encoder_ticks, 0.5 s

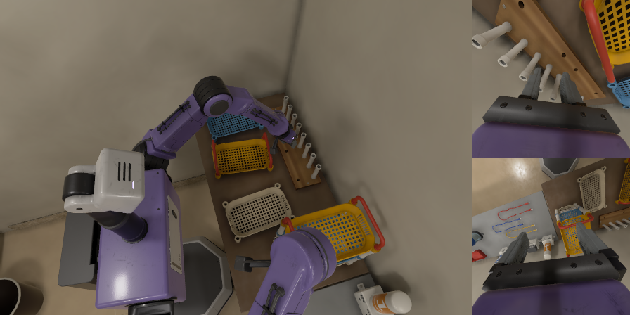R joints 155 36 67 89 16 -142 107, 389 -167 1399, 0 0 -100, 0 100 0, 94. L joints 133 13 -9 95 2 -16 34, 592 386 979, 38 9 -92, -66 72 -20, 40. Torso joints 834. Base. Camera 292 -225 2051, 5 47 -88, 99 -15 -2
3813,2462,2815,3066,2232,432,3267,94,3564,2193,1941,3130,2076,1863,2432,40,834,0,0,2048

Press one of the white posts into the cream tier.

3813,2462,2815,3066,2232,432,3267,94,3498,2218,2015,3009,1922,1872,2217,40,834,0,0,2048
